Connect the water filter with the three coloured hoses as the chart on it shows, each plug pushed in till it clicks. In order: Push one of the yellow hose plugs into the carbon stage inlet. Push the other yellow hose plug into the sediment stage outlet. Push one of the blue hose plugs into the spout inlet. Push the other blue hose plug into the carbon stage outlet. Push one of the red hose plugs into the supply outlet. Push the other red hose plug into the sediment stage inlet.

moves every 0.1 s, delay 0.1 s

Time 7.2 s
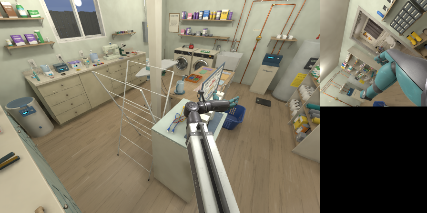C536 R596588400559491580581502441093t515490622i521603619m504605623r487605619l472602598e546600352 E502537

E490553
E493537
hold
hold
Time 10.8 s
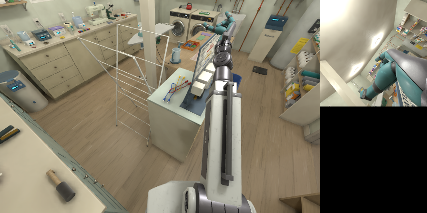C548 R569541420449476582585471544065t515490622i516603619m506537587r491531578l482532570e567575346 E500549

R511534489466492501500
R523539483464499504500
R533541476464506507500
R540540469465513509500
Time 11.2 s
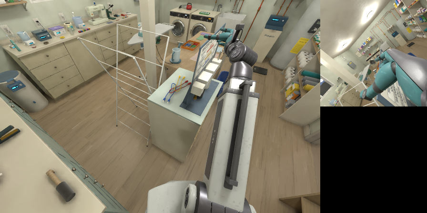C548 R572556415438512578578499562065t515490622i516603619m506537587r491531578l482532570e575566338 E500549

R544537462466518509500
R545532457468522510500
R543527453472525510500
R539522451475527510500
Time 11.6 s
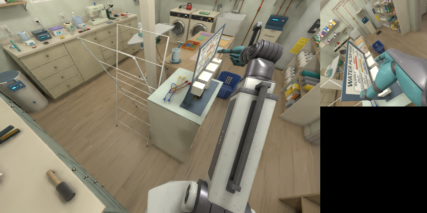C548 R590573398453541578587536533065t515490622i516603619m506537587r491531578l482532570e581559330 E500549

R535517450478527509500
R530513453481526507500
R524509458485523506500
R518506464488520505500
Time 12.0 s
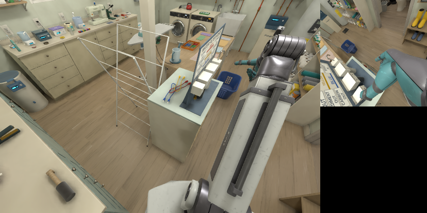C548 R606581377476560576585551486065t515490622i516603619m506537587r491531578l482532570e584554324 E500549

R513504472490516504500
R508502481493512503500
R504501490496507501500
R502501498498503500500
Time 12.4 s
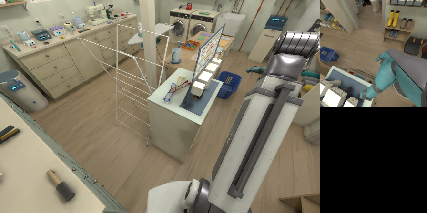C548 R613583363491569572574553459065t515490622i516603619m506537587r491531578l482532570e585552321 E500549

hold
hold
R500500502
hold
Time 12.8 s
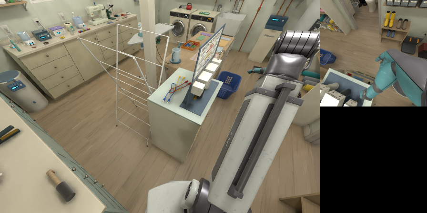C548 R613583362493570571573552456065t515490622i516603619m506537587r491531578l482532570e585551321 E500549

hold
R500500502
R500500503
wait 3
R494512506496498502500t500503500i500497501
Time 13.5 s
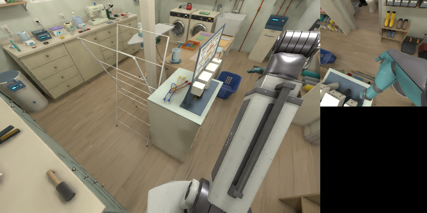C548 R613583362492570571573552456065t515490622i516603619m506537587r491531578l482532570e585551321 E500549

R487525511492496504500t500507500i500494502
R481535516490495504500t500510500i499492502
R478540516488494505500t500510500i499491502
R475543517487493505500t500509497i499491498
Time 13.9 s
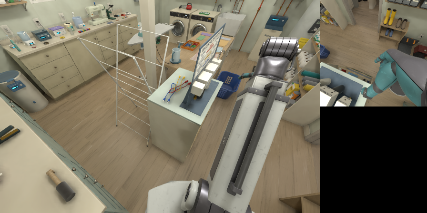C548 R607594366485577562573551454053t515499622i515596621m506537587r491531578l482532570e584556327 E500549

R475543516488493505500t500511490i500491494
R474544516489493504500t500510488i500491489
R474544515489492503500t500509488i501491486
R473544513489492503500t501508492i502490490
